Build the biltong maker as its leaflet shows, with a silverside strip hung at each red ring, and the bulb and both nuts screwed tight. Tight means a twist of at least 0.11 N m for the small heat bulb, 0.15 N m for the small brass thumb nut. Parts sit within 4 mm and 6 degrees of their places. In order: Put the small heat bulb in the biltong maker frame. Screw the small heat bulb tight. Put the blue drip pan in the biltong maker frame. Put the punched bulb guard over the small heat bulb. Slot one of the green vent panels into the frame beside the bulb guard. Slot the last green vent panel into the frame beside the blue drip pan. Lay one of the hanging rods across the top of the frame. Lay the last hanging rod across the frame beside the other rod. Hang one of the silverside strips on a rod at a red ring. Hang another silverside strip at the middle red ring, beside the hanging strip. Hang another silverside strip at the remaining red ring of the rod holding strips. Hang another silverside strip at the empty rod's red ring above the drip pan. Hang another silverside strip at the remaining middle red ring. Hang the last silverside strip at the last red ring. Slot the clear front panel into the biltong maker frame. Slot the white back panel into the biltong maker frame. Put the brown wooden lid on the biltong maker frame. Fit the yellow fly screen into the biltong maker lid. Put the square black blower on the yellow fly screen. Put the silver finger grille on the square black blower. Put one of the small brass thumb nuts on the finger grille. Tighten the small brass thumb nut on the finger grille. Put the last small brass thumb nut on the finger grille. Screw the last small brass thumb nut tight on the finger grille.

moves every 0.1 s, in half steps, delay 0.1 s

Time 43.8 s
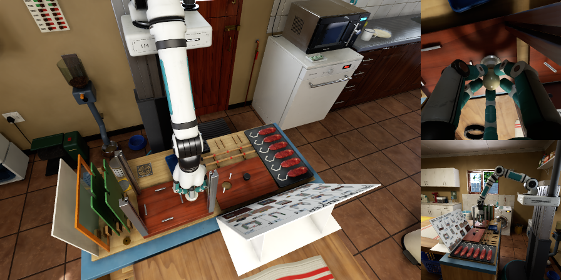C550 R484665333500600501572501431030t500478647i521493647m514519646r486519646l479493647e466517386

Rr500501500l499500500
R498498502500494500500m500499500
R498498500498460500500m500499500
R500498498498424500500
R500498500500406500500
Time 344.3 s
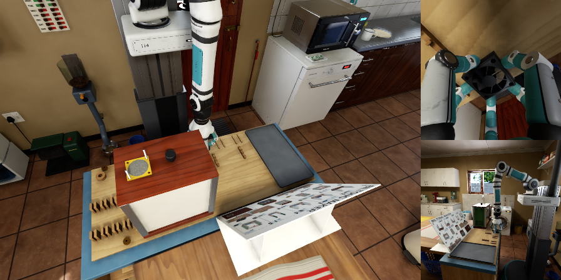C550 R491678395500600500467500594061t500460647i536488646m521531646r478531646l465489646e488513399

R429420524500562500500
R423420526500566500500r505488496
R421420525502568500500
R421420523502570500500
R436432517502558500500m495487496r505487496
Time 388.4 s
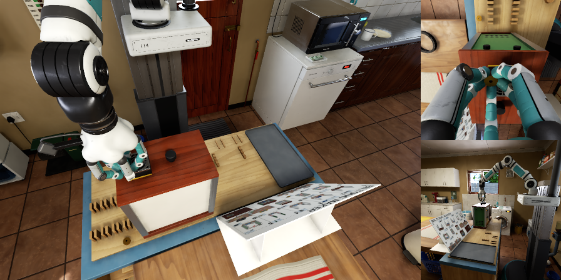C550 R449603312500600500560500580018t500484647i515495646m510514647r491515647l484496647e444489401

R498498502500606500500i492504496
R498498502500606500500
R498498502500606500500
R498498502500606500500
R498498502500606500500
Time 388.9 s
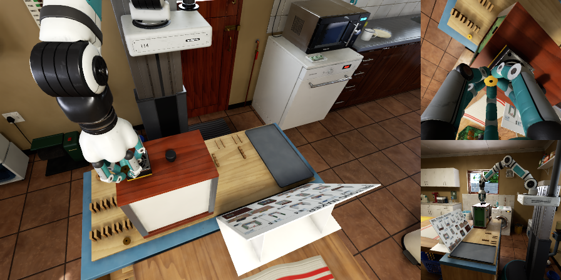C550 R449603313500600500600500496018t500484647i515495647m510513647r491515647l484495647e444489401

R498498502500606502500i492505495m492491494r504489495
R498498502500606502500
R500498502500606500500
R498498502500606500500
R498498502500606500500
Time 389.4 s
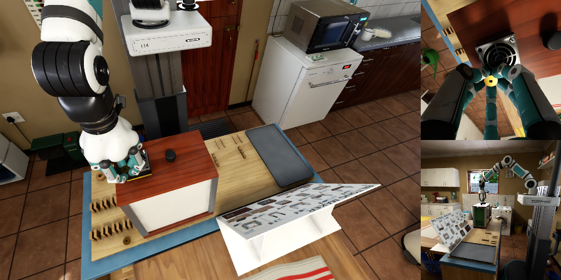C550 R449603313500600500553500415018t500484647i515495646m510514647r490515647l484495647e444489401

R498498502500606500500
R498498502500606500500
R498498502500608500500
R498498502500608500500
R498498502500606500500
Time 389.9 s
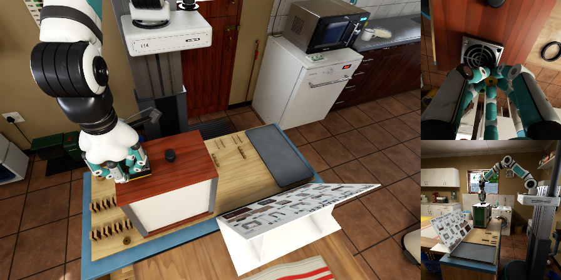C550 R449603312500600501459501409018t500484647i515495646m510514647r490514647l484495647e444489401

R498498504500606500500
R498498504500606502500
R498498504500606502500
R500498502500606500500
R500498502498606500500
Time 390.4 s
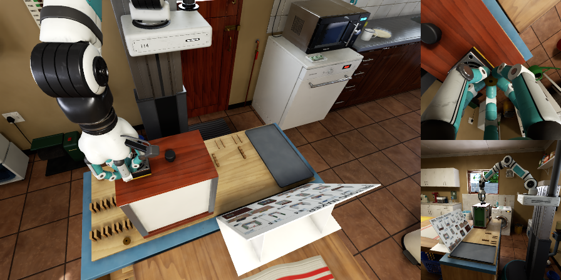C550 R449603312500600501401500483018t500484647i515495646m510514647r490515647l484495647e444489401

R500498502498606500500
R500498502500606500500
R500498502500606500500
R500498504500606502500r504489494
R500498504500598502500
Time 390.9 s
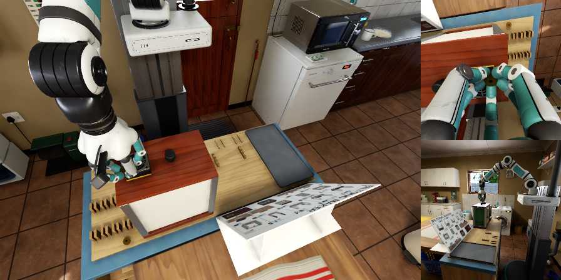C550 R449603312500600501431500573018t500484647i515495646m509514647r490515647l484495647e444489401

R500498502500562500500
R500498502500524500500
hold
hold
Rt500506497i494503497m495493496r504492496l508503496
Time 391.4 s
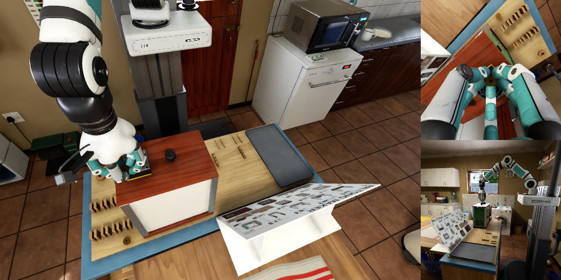C550 R449603312500600501472499596018t500484647i515495646m509514647r490514647l484495647e444490401

Rt500502499i498501499m498497499r501497499l503501499
Rt500499500i501500500m500501500r499500500l499500500
Rr499500500
Rt500499500m500501500r499501500
Ri501500500l499500500
Rt500497499i503499499m502502499r498502499l497499499
Rt500494499i507498499m504505498r497504499l494498499
Ri505498500m504504499l495498500
Rt500498500i503499501m502502500r499501500l497499500
R498498502500494500500
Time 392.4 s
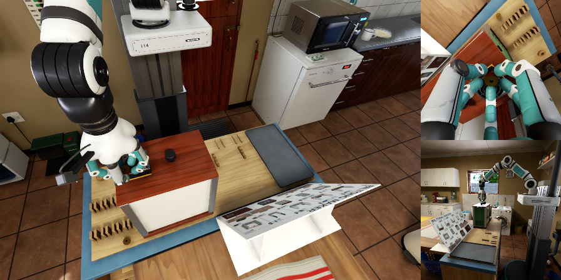C550 R449603312500600501472499596030t500477647i522493646m513519646r486519647l479493647e444490401

R498498502500458500500m500499500
R500498504500418498500i499500500
R500498504500398498500
R498498502500394500500
R498498502498394500500
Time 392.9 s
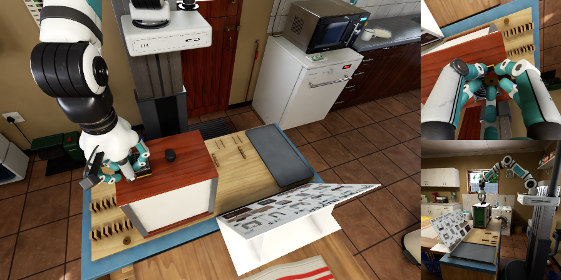C550 R449603313500600501429499571030t500477647i522493647m514519647r486519647l478493647e444489401

R500498502500394498500
R498498502500394498500
R498498502500394500500
R498498502500394500500
R500498502500394500500
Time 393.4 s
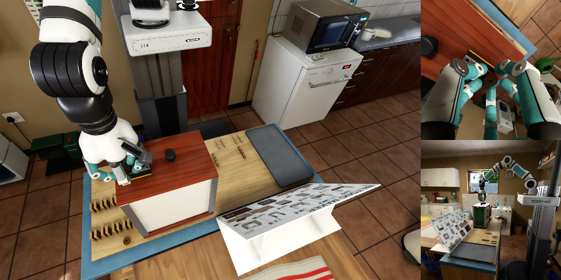C550 R449603312500600500402500481030t500477647i522493647m514519647r486519647l478493647e444489401

R500498504500394498500
R500498504500394498500
R498498502500394500500
R498498502500394500500
R500498502500394500500
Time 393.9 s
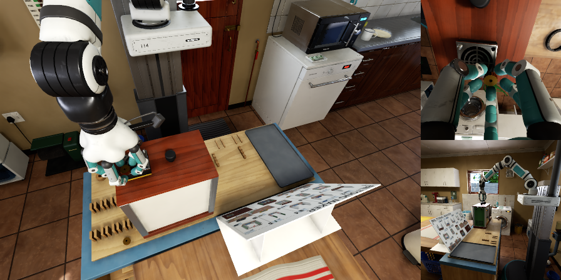C550 R449603312500600500461500408030t500477647i522493647m514519647r486519647l478493647e444489401

R500498502500394500500
R500498502500394498500
R498498502500394498500
R498500502500394500500
R498498502500394500500
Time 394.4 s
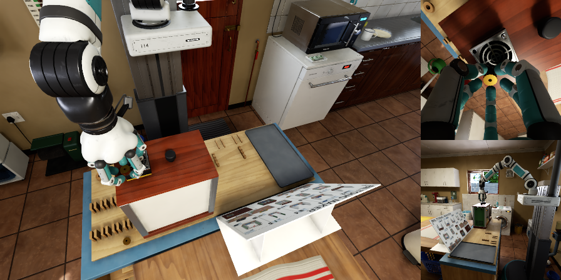C550 R449603312500600501555500416030t500477647i522493647m514519647r486519647l478493647e444489401

R500498504500394500500
R500498504500394500500
R500498502500394500500
R498498502500394498500
R498498502500394498500
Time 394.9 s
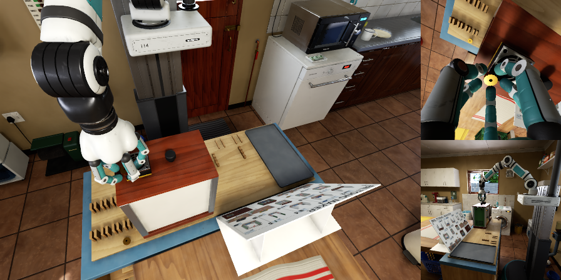C550 R449603312500600501600500499030t500477647i522493647m514519647r486519647l478493647e444489401

R498498502498394500500
R500498502498394500500
R500498504500402500500
R500498504500438500500
R498498502500476500500
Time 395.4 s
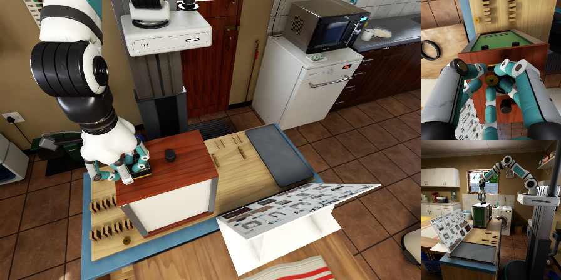C550 R449603312500600500558500581030t500477647i522493647m514519647r486519647l478493647e444489401

hold
hold
Rt500502500i498500500m499498500r501498500l502501500
Rt500506500i495501500m497496500r503496500l505502500
Ri495502500m497496500r503496500
Rt500506500i495502500m496496500r504495500l505501500
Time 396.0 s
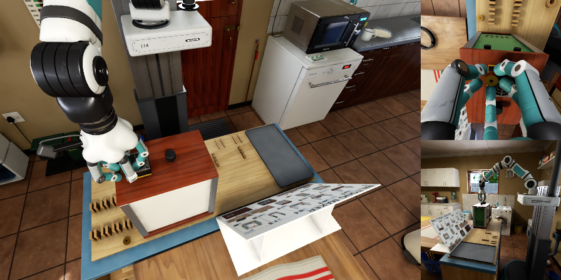C550 R449603312500600501550500587027t500479647i520493647m513517647r487517647l479494647e444489401

Rt500506500i495502500m496495500r504495500l505501500
Rt500500499i499500499m499499499r501499499l505501499
Rl503501500
Rt500507497i493502497m496494496r505493496l505502497
Rt500510496i490504495m493491495r507490495l508503495
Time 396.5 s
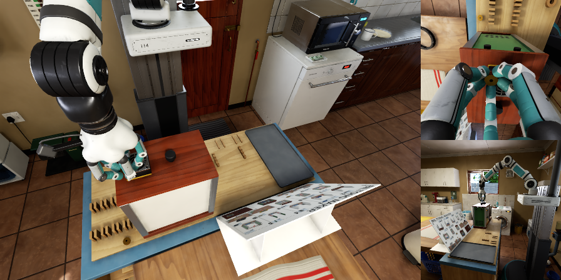C550 R449603312500600500550500587021t500482647i517494647m511515647r489515648l484495647e444489401

Rt500508497i491503496m494492496r506492496l506502496
R500498502500508500500
R500498502500544500500
R500498502500582500500r506491495l507502496
R500498502500602500500t500508497i492504496
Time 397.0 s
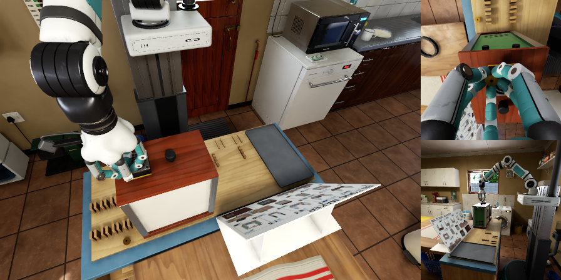C550 R449603312500600501567500574018t500484647i516494647m511514647r490515648l485495646e444489401

R500498502500606500500t500508496i491505495m493492495r506490494l508502496
R500498502500606500500t500509496i490505495m492491495r507489494l509502496
R500498504500606500500l509502495
R500498504500606502500
R500498502500606502500
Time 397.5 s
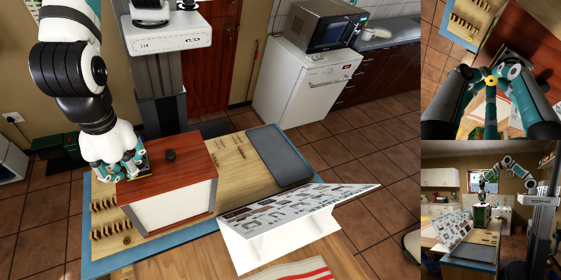C550 R449603312500600501597500477018t500484648i515494647m510514647r490514648l485495647e444489401

R500498502500606500500
R500498502500606500500
R500498502500606500500
R500498502500606500500
R498498502500606500500
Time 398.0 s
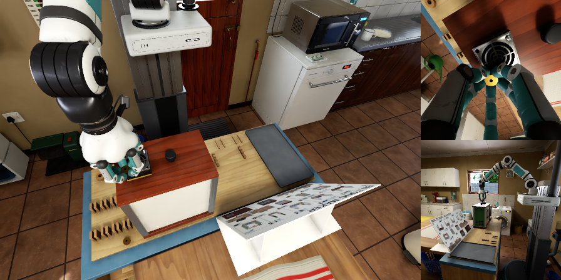C550 R449603313500600501544501410018t500484648i515494647m510514647r490514648l485495647e444490401

R498498502500606502500
R498498502500606502500
R500498502500606500500
R498498502500606500500i490506494m493491494r506489494l509502495
R498498502500606500500
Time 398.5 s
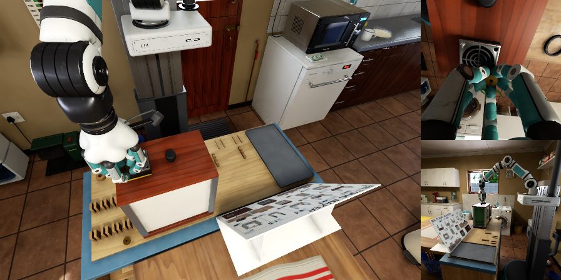C550 R449603313500600501450501413018t500484648i515494647m510514647r490514648l485495647e444490401

R498498502500606502500
R498498502500606502500
R498498502500606500500
R498498502498608500500
R498498504500606502500
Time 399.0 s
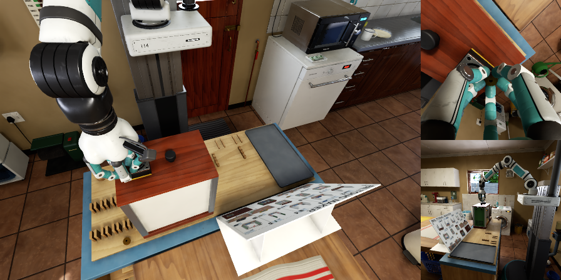C550 R449603312500600501400500493018t500484648i515495647m509514647r489514648l485495647e444490400

R500498504500606502500
R500498502500606500500
R500498502500606500500
R498498502500606500500
R500498502500600500500
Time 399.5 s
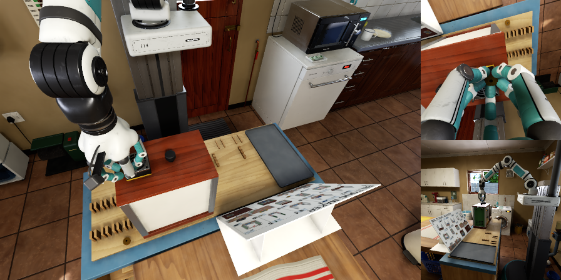C550 R449603312500600501438499579018t500484648i515495647m510514647r489514648l485495647e444490400

R500498502500564500500i491505495m495491495r508490494
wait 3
Rt500505498i495502498m497495498r504495497l505501498
Rt500499500i499500500m500499500r500499500l500500501
Ri501500500m500501500r499500500l499500500
Rr499500500
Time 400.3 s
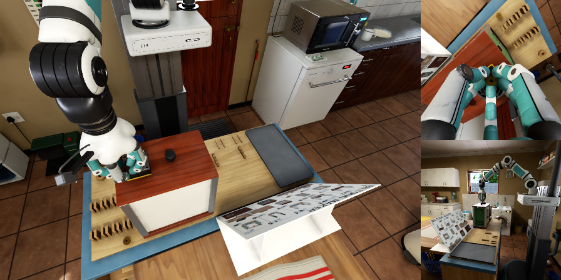C550 R449603312500600501472499596020t500483648i516494648m511515648r489515648l484494647e444490400

Rt500499499i501500499m500501499r500501499l499500499
Rm501501499r499501499l499499499
Rt500495499i505499499m503504499r497504499l495498499
Rt500494499i506498499m504505499r497504499l494498500
Rt500496500i504499500m502503500l496499501
Rm501500500r500501500
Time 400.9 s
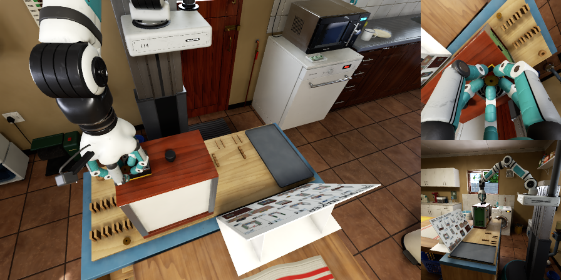C550 R449603312500600501472499596029t500478647i520494646m513518647r487518647l480493646e444490400

R498498504498478500500
R498498504498436500500
R498498502500404500500
R500498502500394500500
R500498502500394500500
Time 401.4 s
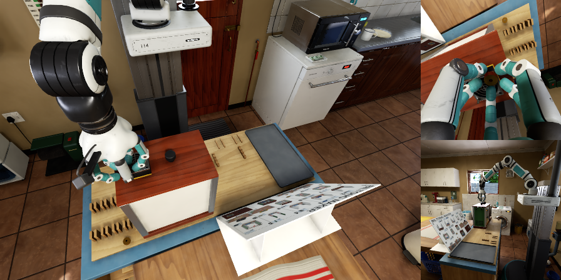C550 R449603312500600500436500577031t500476647i522493647m514519647r486519647l478493647e444489401

R500498502500394500500t500501500
R498498502500394500500
R498498502500394498500
R498498502500394498500
R498498504500394500500
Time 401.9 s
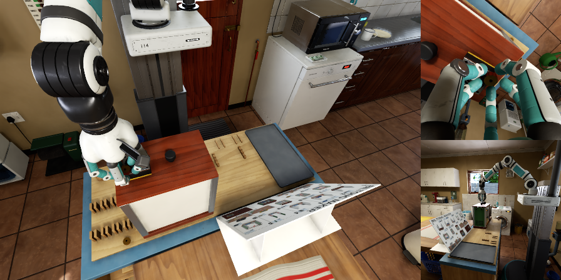C550 R449603312500600500401500490030t500477647i522493647m514519647r486519647l478493647e444489401

R500498504500396500500
R500498502500396500500
R500498502500394498500
R498498502500394498500
R498498502500394500500
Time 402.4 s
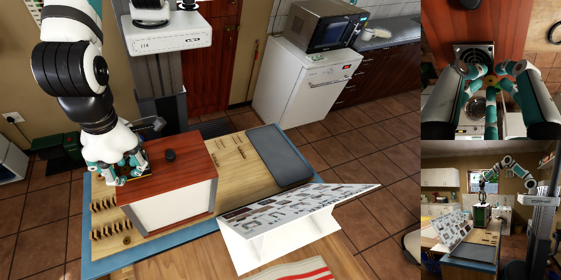C550 R449603312500600500452500412030t500477647i522493647m514519647r486519647l478493647e444489401

R498498502500394500500
R500498502500394500500
R500498502500394500500
R500498502500394500500
R498498504500394498500
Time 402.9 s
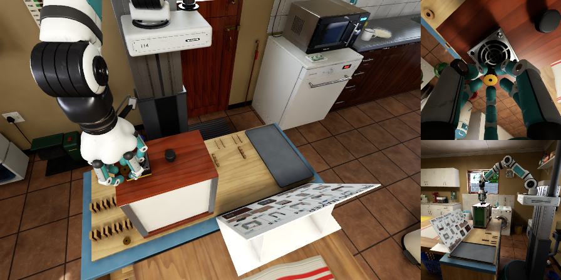C550 R449603312500600500546501411030t500477647i522493647m514519647r486519647l478493647e444489401

R498500504500394498500
R498498502500394500500
R500498502500394500500
R500498502500394500500
R500498502500394500500
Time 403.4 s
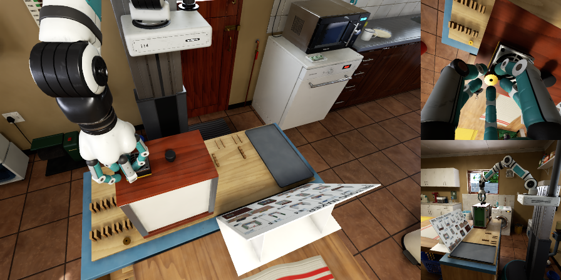C550 R449603312500600501599500489030t500477647i522493647m514519647r486519647l478493647e444489401

R500498502500394498500
R498498504500394498500
R498498504498394500500
R498498502498418500500
R500498502500460500500
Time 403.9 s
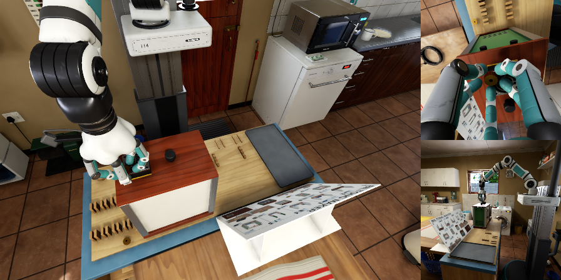C550 R449603312500600501565500576030t500477647i522493647m514519647r486519647l478493647e444489401

hold
R500498502500498500500
hold
hold
Rt500504500i496501500m498497500r502496500l504501500
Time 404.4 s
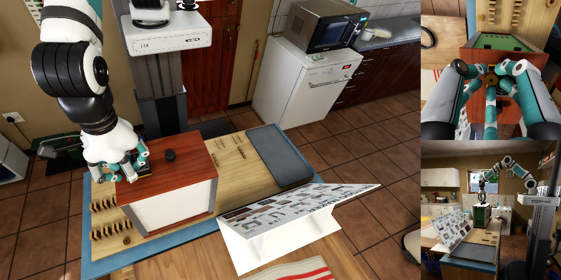C550 R449603312500600501549500587030t500477647i522493647m514519647r486519647l478493647e444489401

Rt500506500i495501500m497496500r503495500l505502500
Rt500506500i495501500m497496500r503495500l506502500
Rt500506500i495502500m497496500r504495500l506502500
Rt500501500i495502500m497496500r504495500l506502500
Rt500500499i499500500m499500500r501499499l506502500
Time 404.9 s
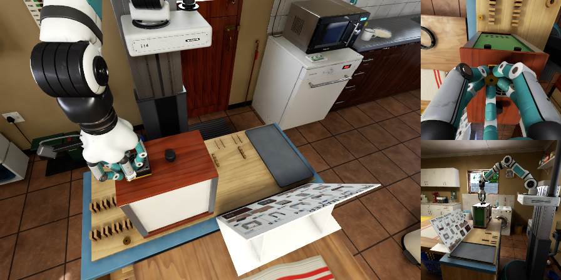C550 R449603312500600501549500587020t500483648i517494647m511515647r489514648l484495648e444489401

Rt500506497i495502497m497496497r504494496l505502497
Rt500510495i490503494m494492494r507491493l509503493
R498500504500524500500t500508497i492503496m495494496r505493496l507503495
R498498504500566500500
R498498504500596500500i493503496l507502496
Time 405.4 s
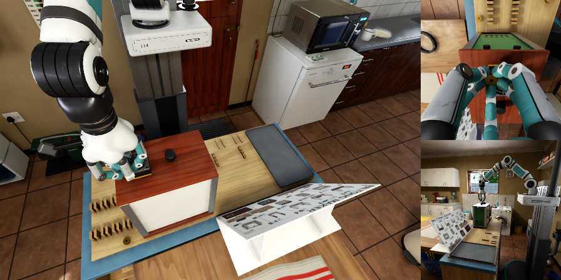C550 R449603312500600501560500580018t500483647i516494647m510514647r490514647l485496647e444489401

R500498502500604500500r505492496
R500498502500606500500t500508496i492504495m495493496r506491495l509501495
R500498502500606500500i491504495r506491494
R500498502500606500500t500509496i490504495m494492495r506490494l510502495
R500498502500606502500
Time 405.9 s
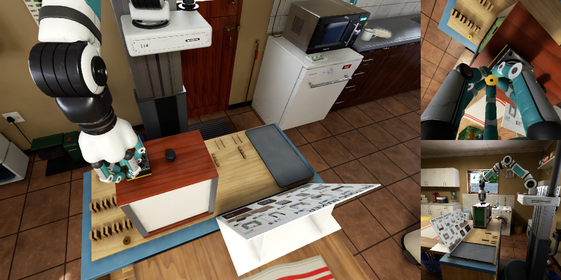C550 R449603312500600501600500496018t500483648i516494647m511514647r490514647l485495647e444489401

R500498502500606502500
R500498502500606500500l509502495
R500498502500606500500
R500498502500606500500
R500498502500606500500
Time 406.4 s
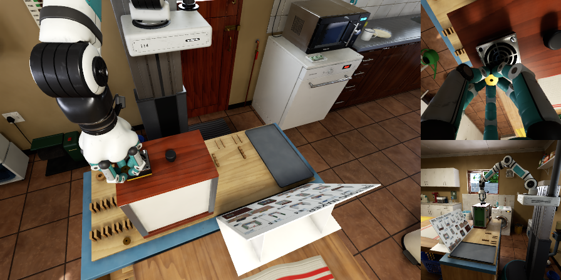C550 R449603312500600501544501410018t500483648i516494647m511514647r490513647l485495647e444490400

R500498502500606500500
R500498502500606500500
R500498502498606502500t500509495i491505494l510501495
R498498502500606502500
R498498502500606500500
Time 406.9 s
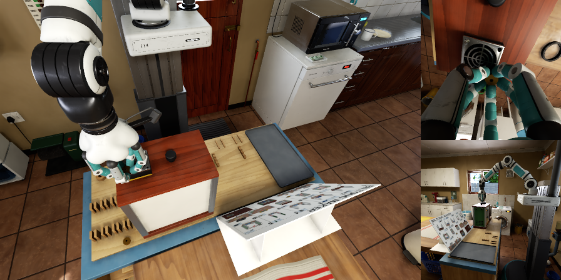C550 R449603313500600500459500409018t500484647i516494647m511514647r490513647l485495647e444489401

R498498502500608500500
R498496502498608500500
R498496502500606500500
R498498502500606500500
R498498502500606502500
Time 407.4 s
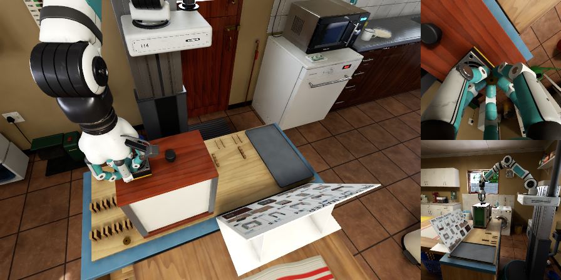C550 R449603312500600501401501483018t500484647i517494646m510514646r490513647l486495647e444489401

R498496502500606502500
R498496502500606500500
R498496504498606500500
R498496504500606502500
R498496502500606502500
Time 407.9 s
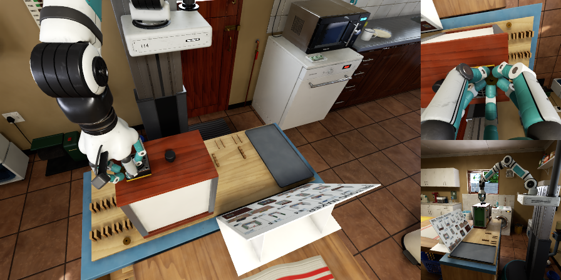C550 R449603312500600500431500573018t500483647i516494646m510514647r490513647l486495647e444489401

R498498502500582500500
R498498502500542500500
hold
hold
hold
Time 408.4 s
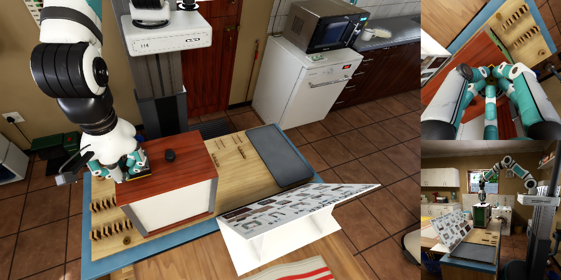C550 R449603312500600501472499596018t500484647i516495646m510514647r490513647l486495647e444490400

Rt500505498i496502498m497496498r504495497l505501498
Rt500499500i499500500m500499500r500499500l501500500
Ri501500500m500501500r500501500l499500500
Rm500501500
Rt500500499i501500499m501501499r500501499l499500499
Rt500499499r499501499l499499499
Rt500495500i505499500m503504500r497504500l495498500
Rt500494500i505498500m503504500r497504499l495498500
Rt500496500
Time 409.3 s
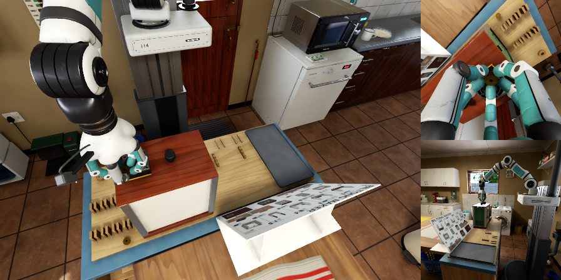C550 R449603312500600501472499596027t500479647i520494646m513517646r487517647l481494647e444490400

Ri501500501m500501500r499501500
R500498502498476500500t500501500l499500500
R500498502498434500500
R500498504500406500500i499500500m500499500
R498498504500396498500
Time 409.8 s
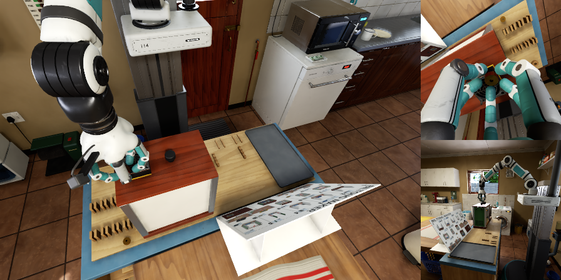C550 R449603312500600500444500583031t500477647i522493647m513519646r486519647l478493647e444489401

R498498502500394498500
R498498502500394500500
R500498502500394500500
R500498502500394500500
R500498502500394500500
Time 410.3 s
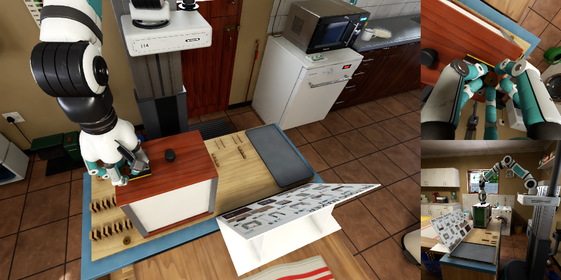C550 R449603312500600500400500500030t500477647i522493647m514518646r486519647l478493647e444489401

R498498504500394498500
R498498504500394498500
R498498502500394500500
R500498502500394500500
R500498502500394500500
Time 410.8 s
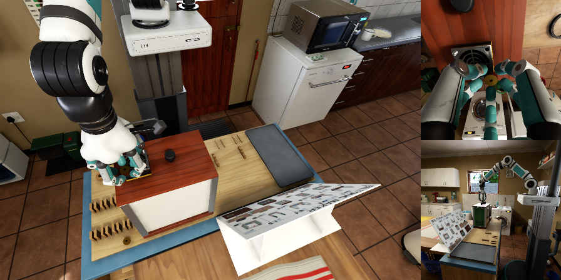C550 R449603312500600500444500417030t500477647i522493647m514518646r486519647l478493647e444489401

R498498502500394500500
R498498502500394500500
R500498502500394498500
R500498502500394498500
R498498502500396500500
